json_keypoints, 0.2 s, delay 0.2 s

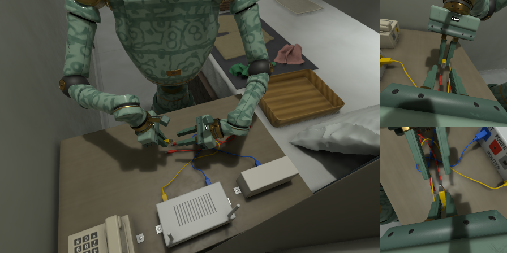R 427 -74 90, 6 42 -91, 99 -14 0, 12. L 435 -15 112, -13 -90 -42, -99 14 0, 31. Base. Camera 799 -56 702, -57 12 -82, 17 98 2
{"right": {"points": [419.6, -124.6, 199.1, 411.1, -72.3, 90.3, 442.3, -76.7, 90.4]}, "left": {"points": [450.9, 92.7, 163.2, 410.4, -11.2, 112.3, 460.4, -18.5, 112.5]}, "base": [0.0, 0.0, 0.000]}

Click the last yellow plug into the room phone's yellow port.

{"right": {"points": [419.6, -124.9, 199.2, 416.6, -73.3, 90.4, 436.9, -76.1, 90.4]}, "left": {"points": [448.2, 67.5, 152.0, 407.9, -36.5, 101.0, 457.9, -43.7, 101.2]}, "base": [-0.1, 0.0, 0.000]}
